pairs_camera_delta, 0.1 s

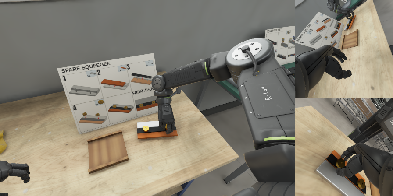R 90 130 600, -1 74 68, 18 67 -72, 34, tips 13 16 104, 20 63 105, 5 62 106, -8 34 55, -18 33 50. L -353 235 351, 0 73 68, -57 56 -60, 34, tips 12 -16 104, 20 -62 105, 5 -62 105, -8 -34 56, -18 -33 50. Base. Head -20 43. Camera 1423, 0 -73 -68

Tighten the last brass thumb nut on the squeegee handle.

R: position x=+3 y=-2 z=+1 rotation rx=+0.6 ry=-2.2 rz=-2.9 grip=+1 thumb thumb_x=+0 thumb_y=+0 thumb_z=+0 index index_x=+0 index_y=-1 index_z=+0 middle middle_x=+0 middle_y=+0 middle_z=+0 ring ring_x=+0 ring_y=+0 ring_z=+0 little little_x=+1 little_y=+0 little_z=-1 | L: position x=+0 y=+0 z=+0 rotation rx=+0.1 ry=+0.0 rz=+0.0 grip=+1 thumb thumb_x=+0 thumb_y=+0 thumb_z=+0 index index_x=+0 index_y=+1 index_z=+0 middle middle_x=+0 middle_y=+0 middle_z=+0 ring ring_x=+0 ring_y=+0 ring_z=+0 little little_x=-1 little_y=+0 little_z=-1 | base forward=+0 left=+0 turn_left=+0.0
